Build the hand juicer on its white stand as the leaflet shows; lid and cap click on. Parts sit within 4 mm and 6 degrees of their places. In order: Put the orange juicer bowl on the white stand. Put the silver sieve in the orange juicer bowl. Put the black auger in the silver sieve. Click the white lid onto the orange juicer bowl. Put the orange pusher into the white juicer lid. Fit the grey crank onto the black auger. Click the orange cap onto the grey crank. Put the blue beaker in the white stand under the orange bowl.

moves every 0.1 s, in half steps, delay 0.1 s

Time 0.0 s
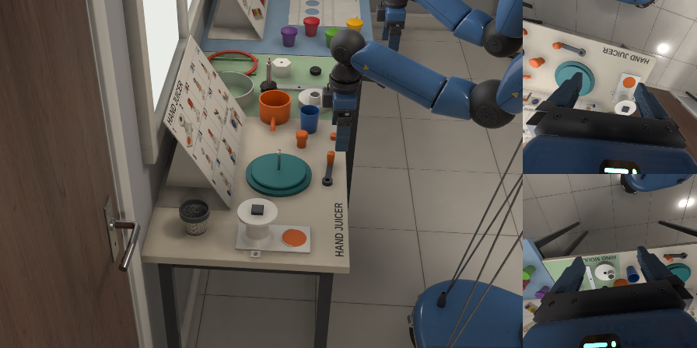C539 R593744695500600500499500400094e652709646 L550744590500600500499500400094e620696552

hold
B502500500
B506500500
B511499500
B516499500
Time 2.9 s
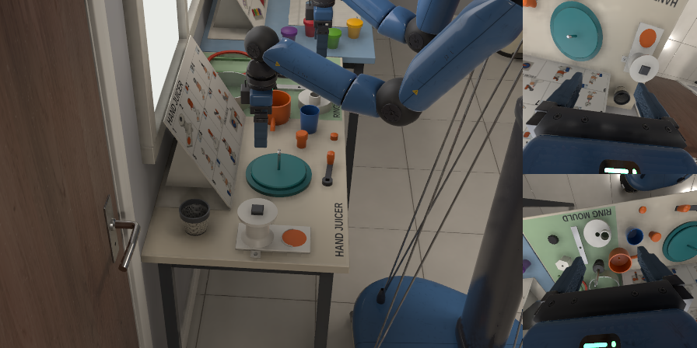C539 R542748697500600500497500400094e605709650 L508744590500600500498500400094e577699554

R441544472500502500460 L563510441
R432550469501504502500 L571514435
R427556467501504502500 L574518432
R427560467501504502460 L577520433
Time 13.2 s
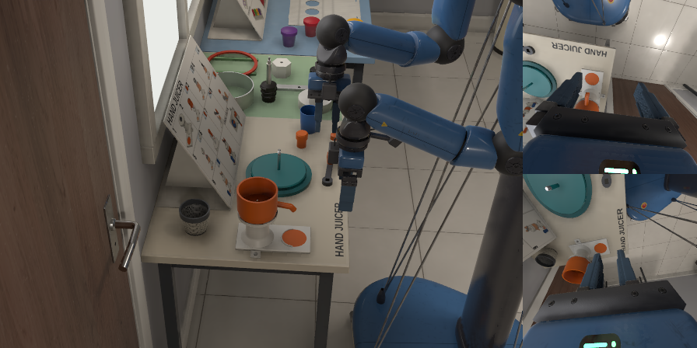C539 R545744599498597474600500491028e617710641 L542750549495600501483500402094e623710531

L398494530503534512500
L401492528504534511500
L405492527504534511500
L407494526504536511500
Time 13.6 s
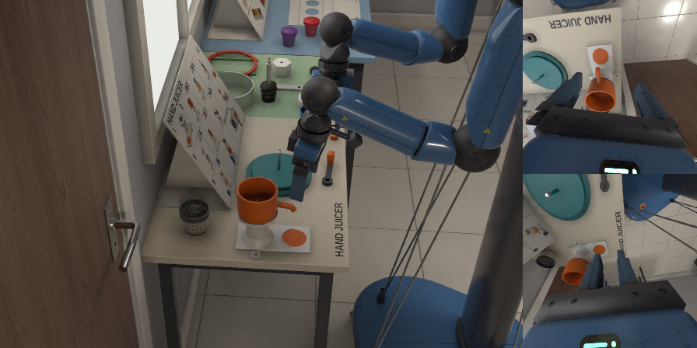C539 R545744599498597474600500492028e618710641 L520749555488599506457500410094e605709535

L410494527504536511500
L412494528506534510500
L412494528508534510500
L410494529507534508500
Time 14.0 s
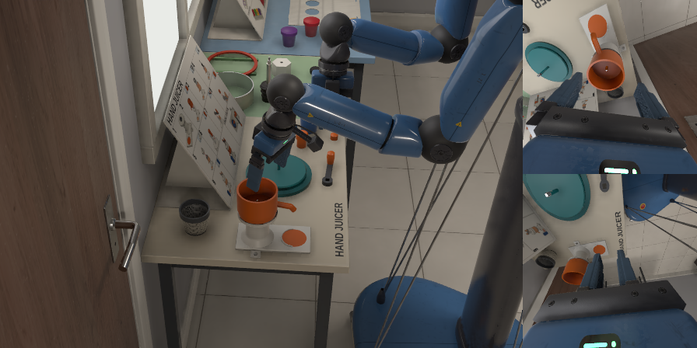C539 R545744599498597475600500492028e618710641 L500748561484598514434500425094e589706538

L409494530507534508500
L406494533508534510500
L402494535508534510500
L404492536509532507500
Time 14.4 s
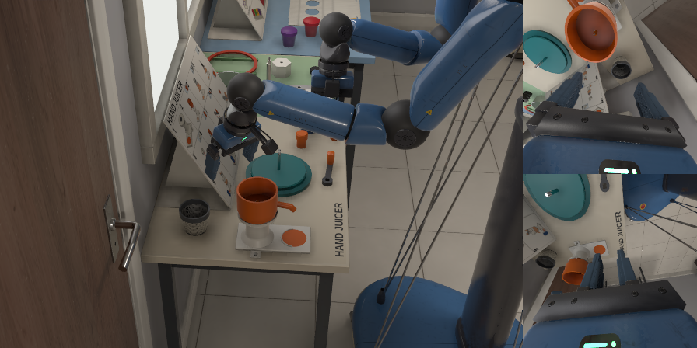C539 R545744599498597475600500491028e618710641 L481747568483596523419500442094e570697541

L412492533509526505500
L429494528506518504500
L448496521503512503500
L472496511501506502500
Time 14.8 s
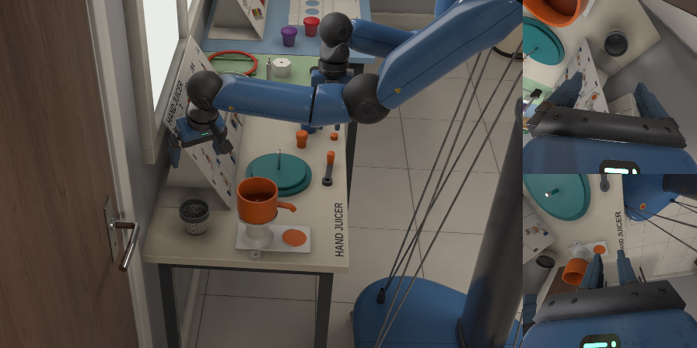C539 R545744599498597475600500491028e618710641 L464745574485594530410500456094e553684543

hold
hold
hold
hold
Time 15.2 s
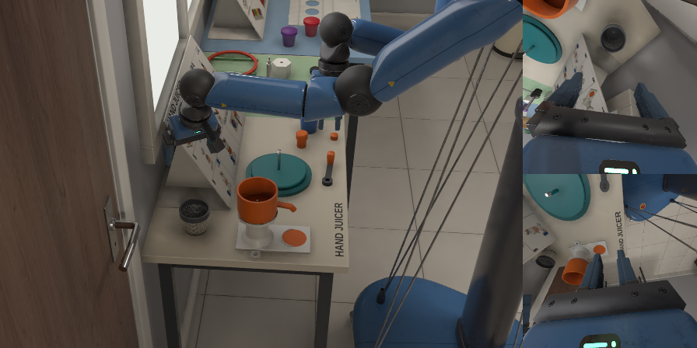C539 R545744599498597475600500492028e618710641 L464745574485594530410500456094e552683544

hold
R500502500 L498504501
R500512500e500514500 L500514500e498512501
R500526500e500530500 L500526500e500528500
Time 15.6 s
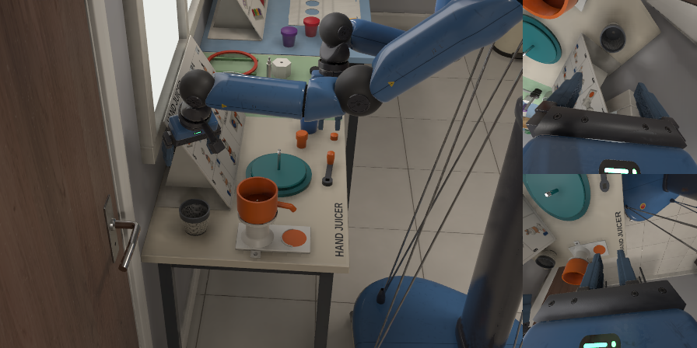C539 R545745599498597474600500492028e618711641 L464747574485594530410500456094e551684544

R500538500e500540500 L502538499e500540500
R500548500e503540501 L500548500e500540500
R500548500e503540501 L500548500e498538501
R500542500e503540501 L500540500e498538501
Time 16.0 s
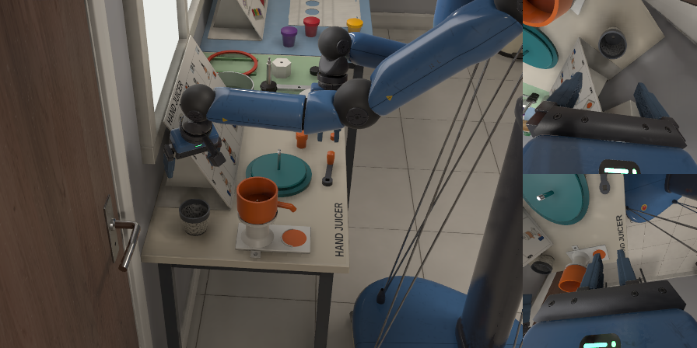C539 R545755599498597474600500492028e618720641 L464757574485594530410500456094e551693544

R502538499e500540500 L500536500e500540500
R502540499e502540499 L501542502e500540500
R500540500e500540500 L501540502e500540500
R500538500e500540500 L500536500e500540500
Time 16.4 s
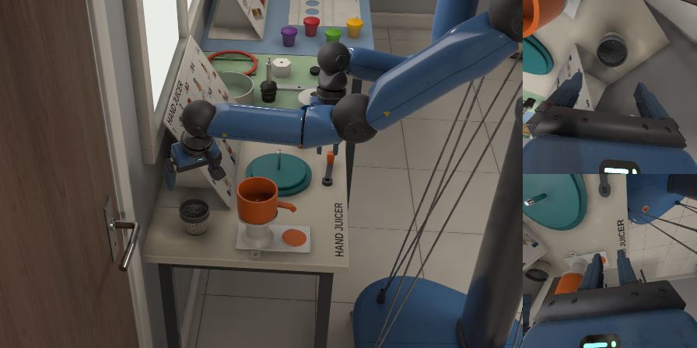C539 R545764599498597475600500492028e618729641 L464766575485594530410500456094e551701544

R500536500e500540500 L502538499e499540498
R500538500e500540500 L502538499e499540498
R500540500e500540500 L500538500e499540498
R500534500e500540500 L500534500e500540500
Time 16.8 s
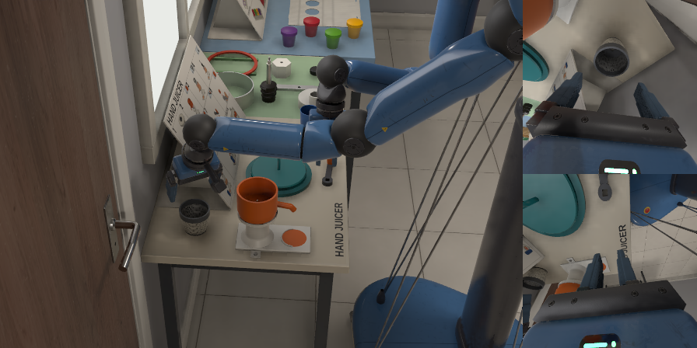C539 R545773599498597474600500492028e618737641 L464775575485594530410500456094e551710544

R500520500e497536499 L500522500e500536500
Re497520499 Le500520500
hold
hold
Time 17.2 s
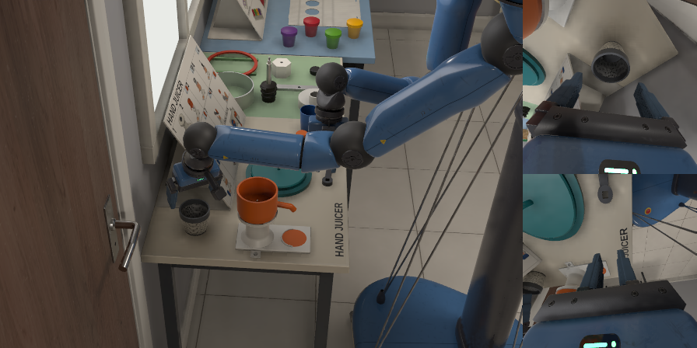C539 R544775599498597474600500491028e617742641 L464777575485594530410500456094e552715544

R503502501
hold
L500506500
L501524502502502499500
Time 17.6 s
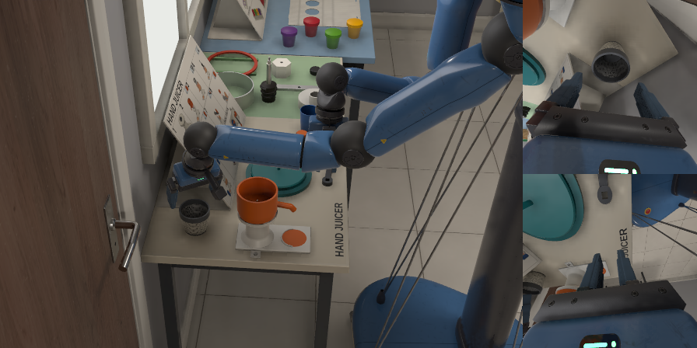C539 R545776599498597475600500492028e618742641 L464778575485594530410500456094e552715544

L501540502
L502542499
L502534499
L500516500
